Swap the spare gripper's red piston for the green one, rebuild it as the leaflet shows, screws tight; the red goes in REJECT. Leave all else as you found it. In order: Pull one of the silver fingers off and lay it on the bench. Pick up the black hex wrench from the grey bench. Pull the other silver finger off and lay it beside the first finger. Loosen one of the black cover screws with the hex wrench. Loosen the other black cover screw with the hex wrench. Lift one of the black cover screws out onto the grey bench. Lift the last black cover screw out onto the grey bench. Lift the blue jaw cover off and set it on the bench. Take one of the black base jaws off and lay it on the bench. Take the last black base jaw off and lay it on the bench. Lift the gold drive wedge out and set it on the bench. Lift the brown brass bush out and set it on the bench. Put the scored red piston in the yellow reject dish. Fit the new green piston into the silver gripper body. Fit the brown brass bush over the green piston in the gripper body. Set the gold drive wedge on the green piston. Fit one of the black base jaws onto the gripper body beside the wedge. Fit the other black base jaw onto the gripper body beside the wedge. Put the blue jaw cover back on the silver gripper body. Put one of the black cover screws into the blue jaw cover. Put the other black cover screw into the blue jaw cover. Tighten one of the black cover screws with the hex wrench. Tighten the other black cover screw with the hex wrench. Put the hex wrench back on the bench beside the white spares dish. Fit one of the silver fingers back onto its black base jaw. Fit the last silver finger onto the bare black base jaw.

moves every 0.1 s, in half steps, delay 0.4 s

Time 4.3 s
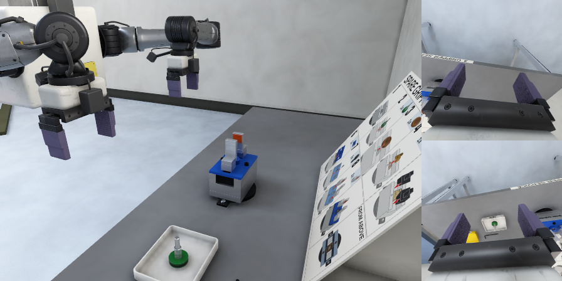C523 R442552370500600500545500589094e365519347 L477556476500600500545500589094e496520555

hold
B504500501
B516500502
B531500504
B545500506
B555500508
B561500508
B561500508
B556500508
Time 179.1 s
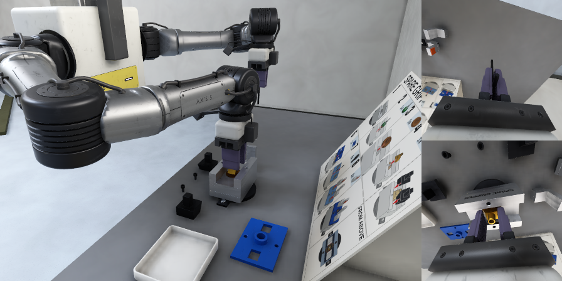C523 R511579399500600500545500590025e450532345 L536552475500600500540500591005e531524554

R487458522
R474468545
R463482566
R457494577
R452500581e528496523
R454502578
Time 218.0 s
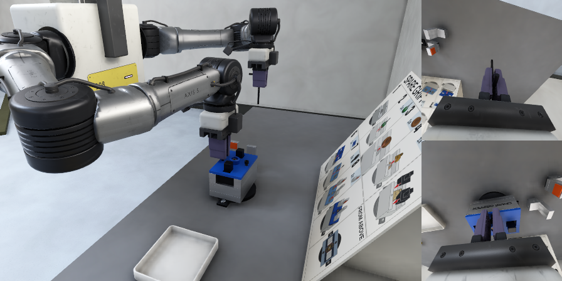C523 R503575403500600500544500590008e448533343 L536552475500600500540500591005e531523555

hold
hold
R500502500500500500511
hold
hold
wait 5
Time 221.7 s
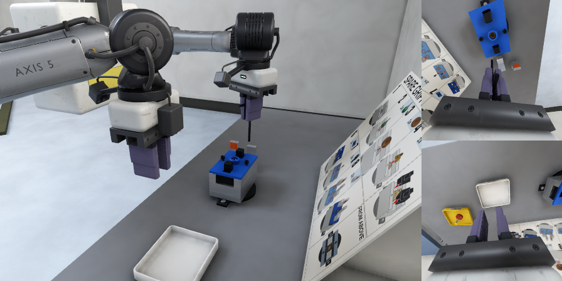C523 R477552346500600500541500591019e399521325 L520554405499600501437499578005e526521486

R500500500
hold
hold
L502502501
L502504501
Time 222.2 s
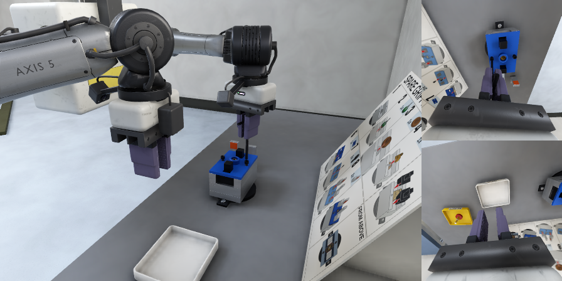C523 R477552346500600500540500592019e399521325 L518560396500600500426500568005e521523477

L502508501500498500500e501498498
L500512500e501498498
L500508500500510500500
L500504500500522500500
L500504500500520500500
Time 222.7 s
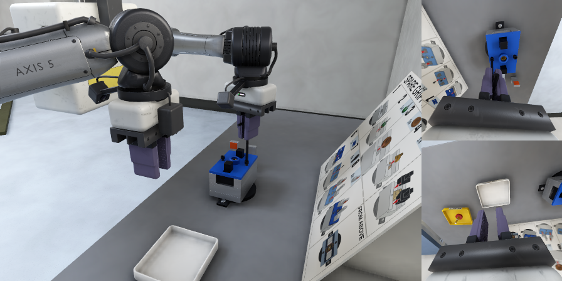C523 R477552346500600500540500592019e399521325 L518560396500600500426500568005e521524477

hold
hold
L500504500500546500500
L501504498500592500500
L501504498500616500500
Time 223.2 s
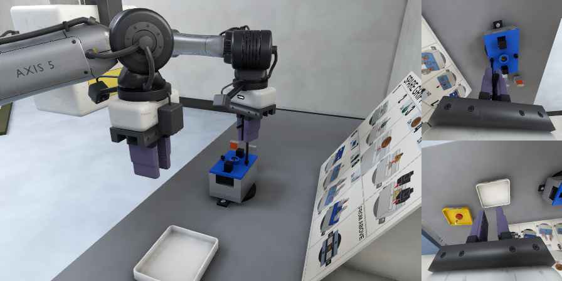C523 R477552346500600500540500592019e399521325 L518562396500600500434500575005e521523477

L499504497500618500500e499494497
L499504497500618500500
L498504499500618500500
L498504499500618500500
L498504499500618500500e500496496
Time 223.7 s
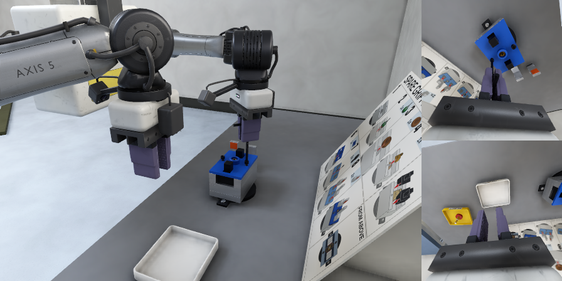C523 R477552346500600500540500592019e399522325 L518562396500600500479500598005e521524477

L498504499500618500500
L498504499500618500500
L496504500501618498500
L496504500501618498500e500498500
L497504501500618500500
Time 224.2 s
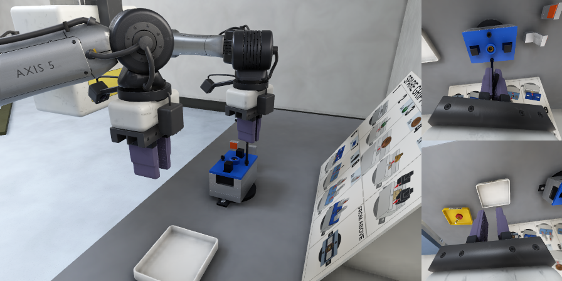C523 R477552346500600500540500592019e399521325 L518562395500600500581500558005e521522477

L497504501500618500500
L497504501500618500500e502500501
L499504502500618500500
L498504503500618500500
L498504503500618500500e503498502
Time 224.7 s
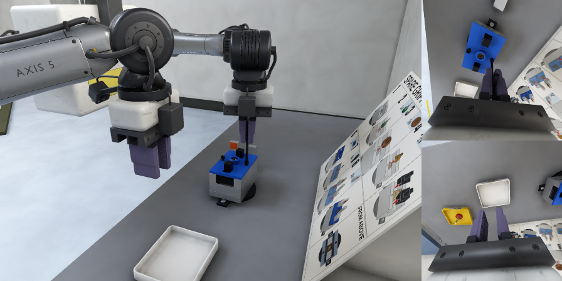C523 R477552346500600500540500592019e399521325 L517562395500600500595500469005e521522476

L499504502500618500500
L501504503500618500500
L501504503500618500500
Re500502500 L501502503500610500500e501496503
L499496502500566500500
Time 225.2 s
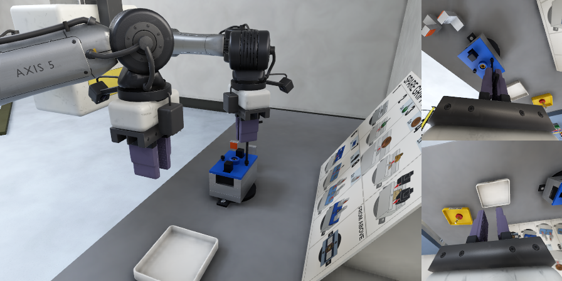C523 R477552346500600500540500592019e399521325 L517562396500600500510500401005e521522477

L500488500500512500500
L498488499500452500500
L498494499500408500500
L498500499500388500500
L499500497500384500500e498496499
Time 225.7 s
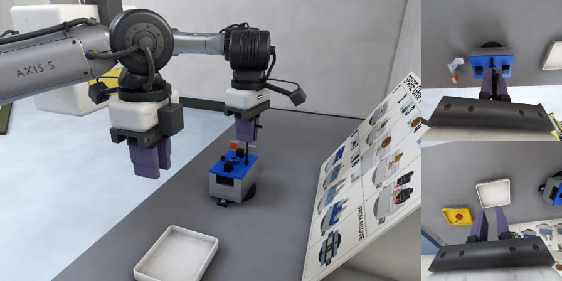C523 R477552346500600500540500592019e399521325 L517562396500600500436500424005e521521478

L501500498500384500500
L502500497500382500500
L501500498500382500500
L501500498500384500500e499498495
Re500500500 L501500498500384500500
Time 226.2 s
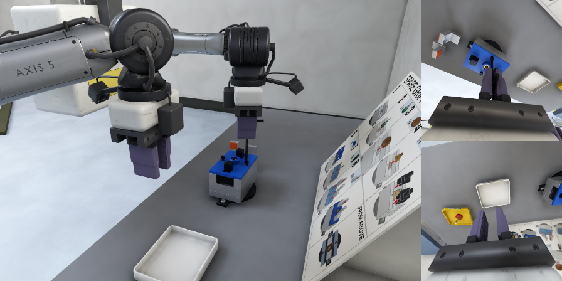C523 R477552346500600500540500592019e399521325 L517560396500600500514500401005e521520477

L503500499500384500500e499496497
L503502499500384500500
L503498499500382500500
L502502501500382500500e500502500
L502500501500384500500
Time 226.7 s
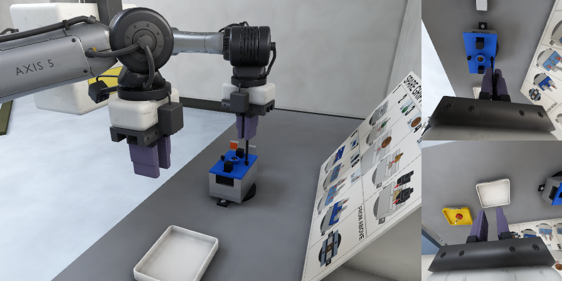C523 R477552346500600500540500592019e399521325 L517560395500600500589500454005e521521477

L502498501500384500500
Re502500501 L502500501500384500500e501500503
L502500501498382499500
L501500503498382499500
Re500500500 L501500503500382500500e501500503
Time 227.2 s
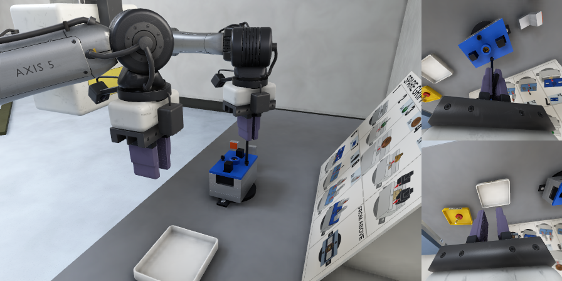C523 R477552346500600500540500592019e399521325 L518560395500600500579500562005e521522476

L501502503500390500500
L500506500500426500500
L499514502
L500510500500506500500
L500506500500522500500
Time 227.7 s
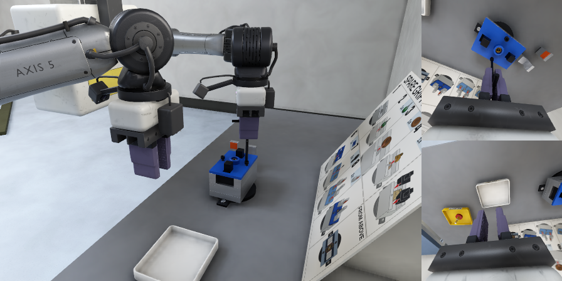C523 R477552346500600500540500592019e399521325 L518560396500600500486500599005e521522477

L500504500500520500500
hold
hold
L500504500500546500500
L501504498500592500500e501496498
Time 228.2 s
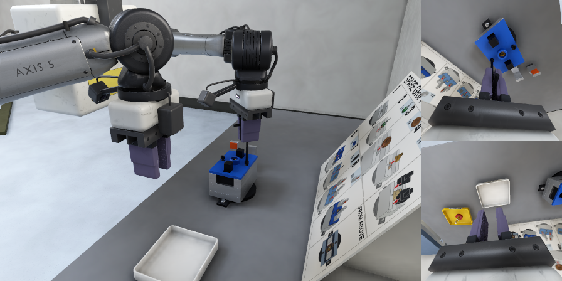C523 R477552346500600500540500592019e399521325 L518562396500600500473500596005e521523477

L499504497500616500500
L499504497500616500500
L498504499500618500500
L498504499500618500500e500498500
L498504499500618500500
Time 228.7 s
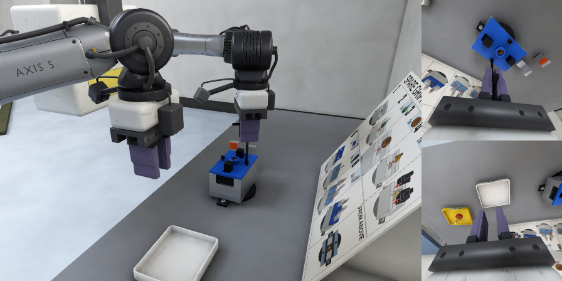C523 R477552346500600500540500592019e399521325 L518562396500600500505500600005e521523477

L498504499500618500500
L496504500501618498500
Re502500501 L497504501501618498500e500494500
L497504501500616500500
L497504501500616500500
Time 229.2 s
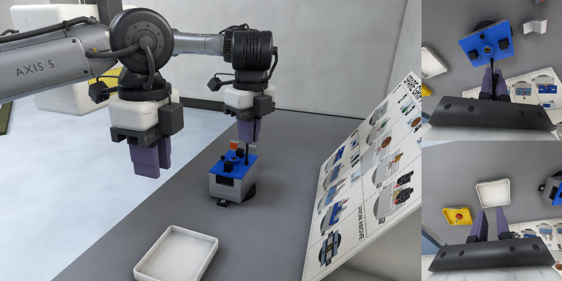C523 R477552346500600500540500592019e399521325 L518562395499600500593501537005e521522477

L497504501500618500500
Re500500500 L499504502500618500500e501498503
L498504503500616500500
L498504503500618500500
L499504502500618500500
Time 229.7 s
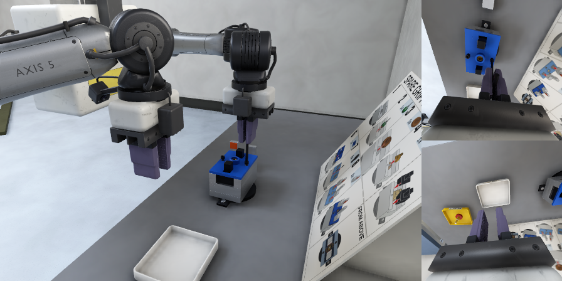C523 R477552346500600500540500592019e399521325 L517562395500600500585500448005e521522477

L501504503502616501500e500500500
L501504503500616500500
L501502503500610500500
L501496503500564500500
L500488500500510500500
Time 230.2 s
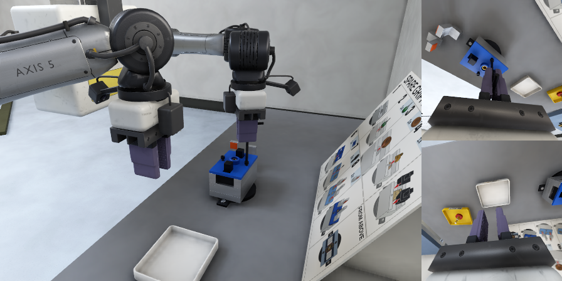C523 R477552346500600500540500592019e399521325 L517562396500600500489500401005e521522477

Re498500499 L498488499500452500500e498486499
L498494499500408500500e499490495
Re503508499 L498500499500388500500
L499500497500384500500
L501502498500384500500e498500499
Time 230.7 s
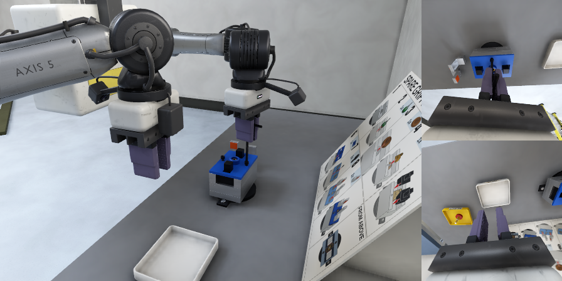C523 R477552346500600500540500592019e399521325 L517561396500600500437500422005e521521478

Re500498500 L501498498500384500500
L501500498500382500500
L502498497500382500500
L501502498500382500500
L503500499500384500500
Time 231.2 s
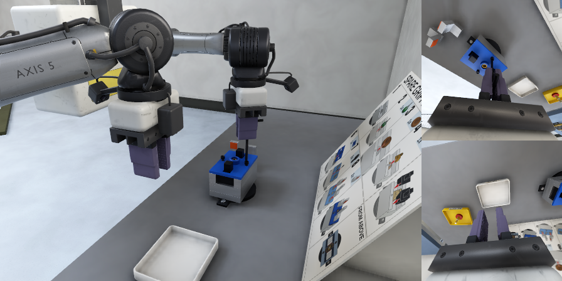C523 R477552346500600500540500592019e399522325 L517560396500600500524500403005e521521477

L503500499500384500500e499498497
L503500499500382500500
L500500500500382500500
Re499502502 L502504501500382500500e501502503
L502500501500384500500
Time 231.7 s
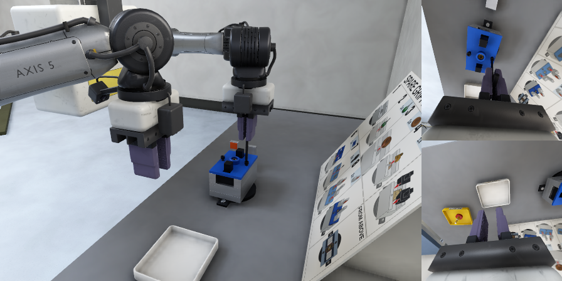C523 R477552346500600500540500592019e399522325 L517560395500600500596500473005e521521477

L503498502500382500500
L501498503498384499500e503498506
L501502503500384500500
L501500503500384500500
L499498502500390500500
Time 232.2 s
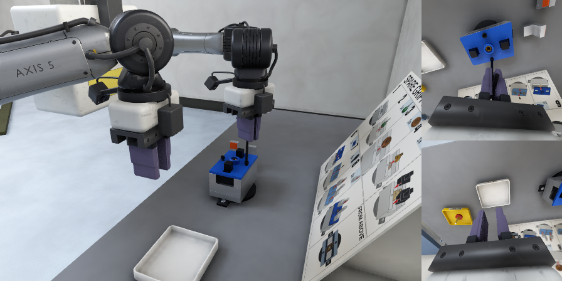C523 R477552346500600500540500592019e399521325 L518560395500600500564500577005e521521477

L500508500500428500500
L500514500500470500500
L502512501500506500500
L500506500500522500500e502498501
Re498500499 L500504500500520500500
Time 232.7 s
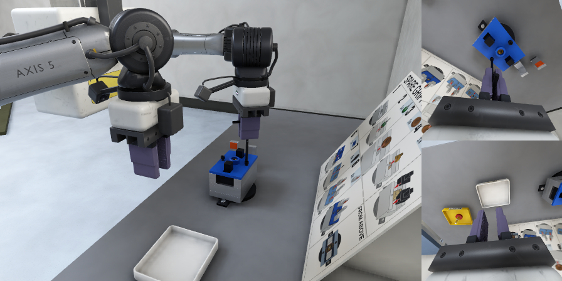C523 R477552346500600500540500592019e399522325 L518560396500600500477500597005e521521477

hold
hold
hold
L500504500500546500500
L500504500500592500500e499498497
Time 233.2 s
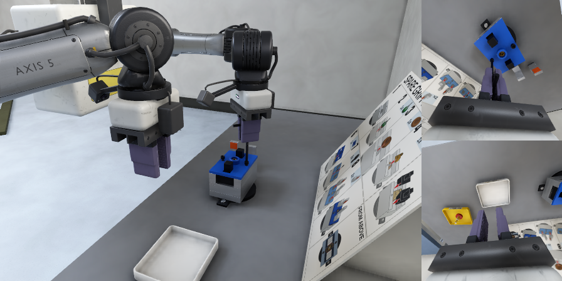C523 R477551346500600500540500592019e399521325 L518562396500600500474500597005e521522477

L498504499500614500500
L498504499500616500500
L498504499500616500500e498498496
L498504499500618500500
L498504499500618500500
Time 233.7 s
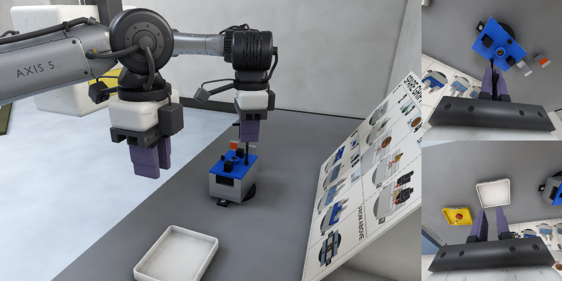C523 R477552346500600500540500592019e399522325 L518562396500600500505500600005e521522477

L498504499500618500500
L497504501501616498500e499498497
L497504501501618498500
L497504501500618500500
Re499500502 L497504501502616501500e500498500
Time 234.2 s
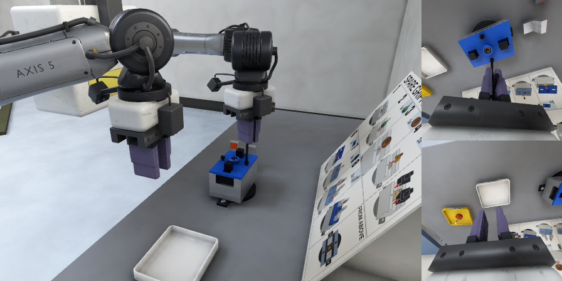C523 R477552346500600500540500592019e399522325 L518562395500600500589500547005e521522477

L497504501500616500500
L498504503500616500500
L498504503500618500500
L499504502500618500500e501498503
L499504502500618500500
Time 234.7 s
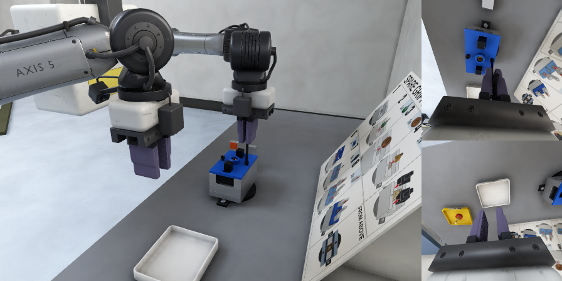C523 R477552346500600500540500592019e399521325 L517562395500600500580500439005e521521477

L501504503500616500500
L501504503500616500500
L501502503500608500500e502496501
L499496502500564500500
L500488500500512500500
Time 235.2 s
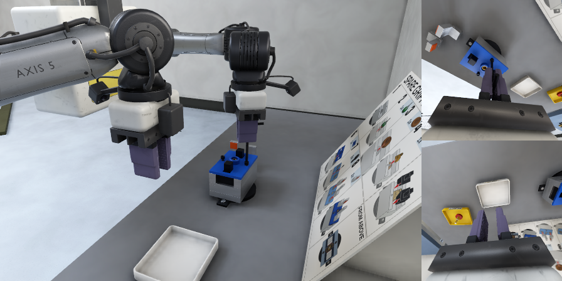C523 R477552346500600500540500592019e399522325 L517562396500600500488500401005e521521477

L498488499502452501500
L498492499500408500500
L499498497500386500500
L501500498500384500500e499496502
L501500498500382500500
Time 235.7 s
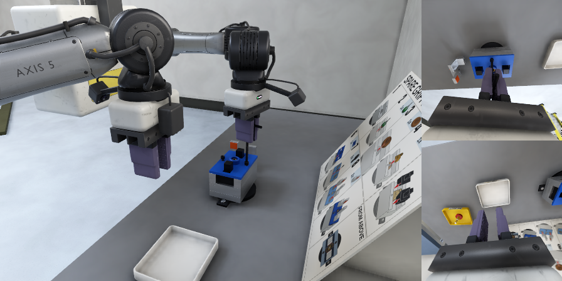C523 R477552346500600500540500592019e399521325 L517561396500600500439500420005e521520477

L501500498500382500500
L501500498500382500500
L501502498500384500500e499498497
L501500498500384500500
L501500498500384500500
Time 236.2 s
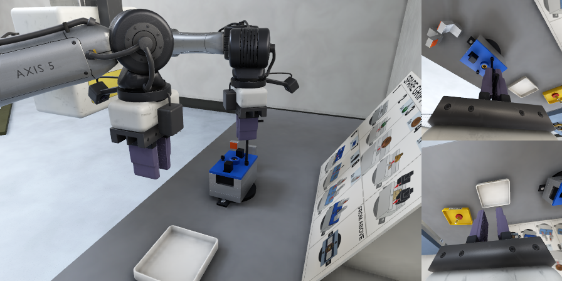C523 R477552346500600500540500592019e399522325 L517561396500600500524500403005e521520477

L503502499500382500500e499500497
L503498499500382500500
L503498499500384500500
L502502501500384500500e501500503
L501500503500382500500
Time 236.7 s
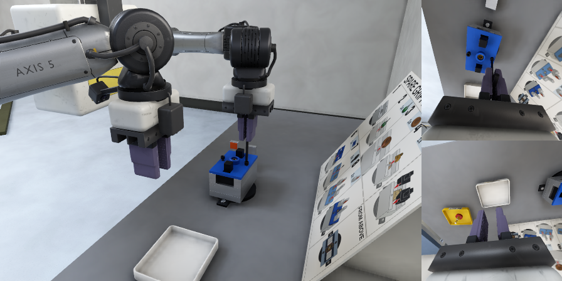C523 R477552346500600500540500592019e399521325 L517561395500600500598500483005e521520477

L501500503500382500500
L502500501500384500500e501496503
L502500501500382500500
L501498503500382500500
L501500503500390500500
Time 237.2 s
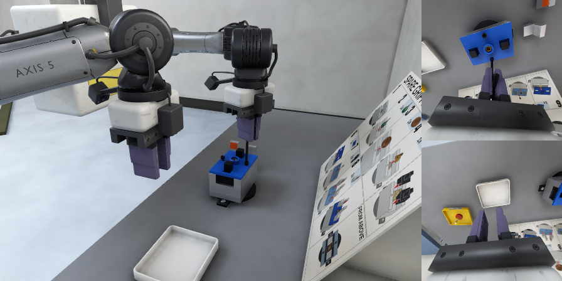C523 R477552346500600500540500592019e399521325 L518561395500600500572500570005e521520477

L501508503500428500500
L500514500500470500500
L500512500500506500500
L500506500500522500500
L500504500500520500500
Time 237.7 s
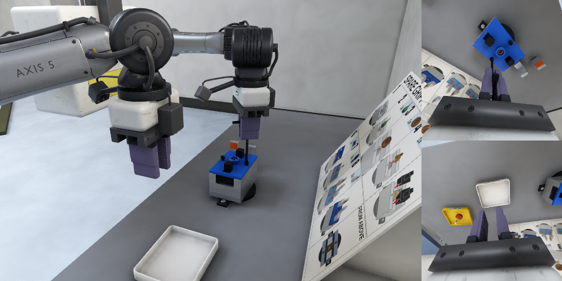C523 R477552346500600500540500592019e399521325 L518561396500600500477500597005e521520477

hold
hold
L500504500500546500500e500496500
L498504499500592500500
L498504499500616500500
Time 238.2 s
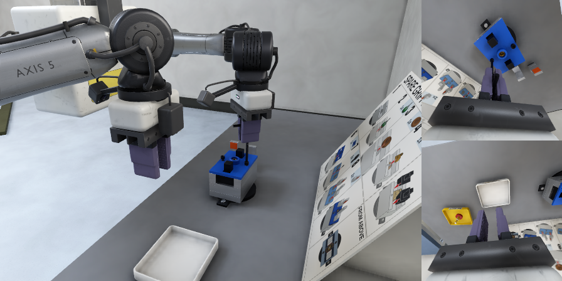C523 R477552346500600500540500592019e399521325 L518562396500600500475500597005e521522477

L498504499500616500500
Re502500501 L498504499500616500500e499496497
L498504499500616500500
L498504499500618500500
L498504499500618500500
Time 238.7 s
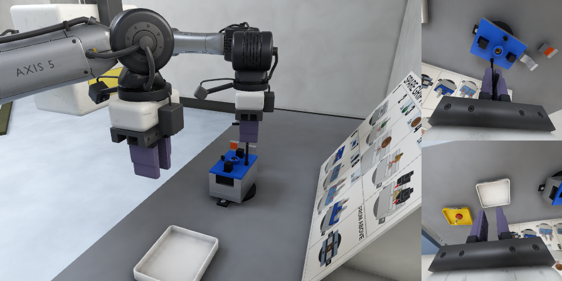C523 R477552346500600500540500592019e399521325 L518562396500600500526500597005e521521477

L497504501500616500500
Re502500501 L497504501500616500500e500496500
L497504501500616500500
L497504501500616500500
L497504501500616500500
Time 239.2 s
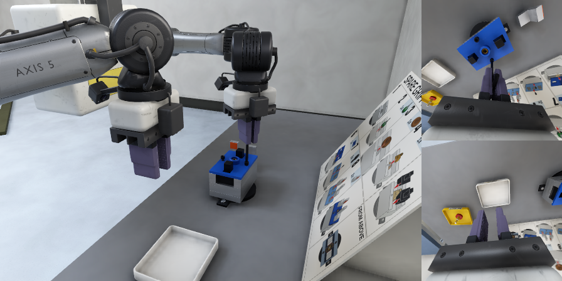C523 R477552346500600500540500592019e399521325 L518562395500600500599500517005e521522477

L497504501500616500500e500498500
L498504503500616500500
L498504503500618500500
L499504502500616500500
L499504502500616500500e500500500
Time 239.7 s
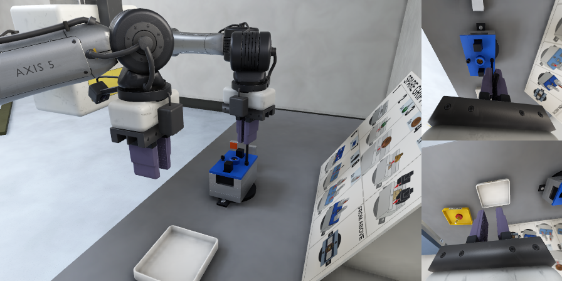C523 R477552346500600500540500592019e399521325 L517562395500600500573500431005e521521477

L501504503500616500500
L501502503500608500500
L501496503500564500500
L500488500500510500500
L500488500500450500500e499490497
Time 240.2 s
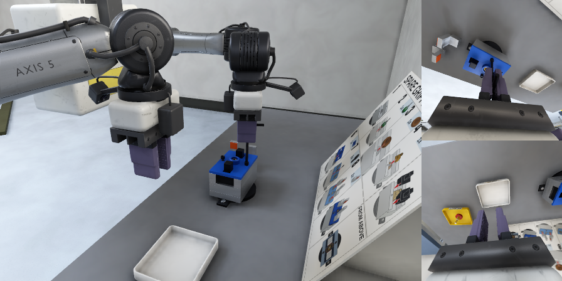C523 R477552346500600500540500592019e399521325 L517562396500600500478500402005e521521477

Re503506502 L498494499500408500500e499490495
L499500497500386500500
L499500497500384500500
L499496497500384500500e498496496
L501500498500384500500
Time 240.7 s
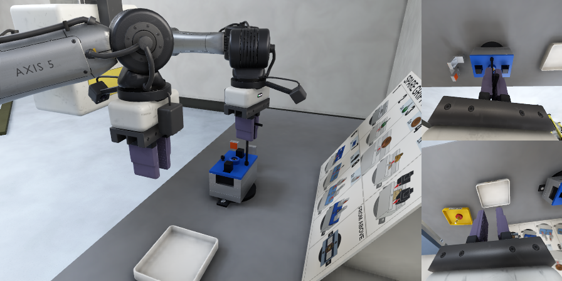C523 R477552346500600500540500592019e399520325 L517561396500600500446500416005e521520477

L501500498500384500500
L501500498500382500500e499496502
L501500498500382500500
L503500499500384500500
L503500499500384500500
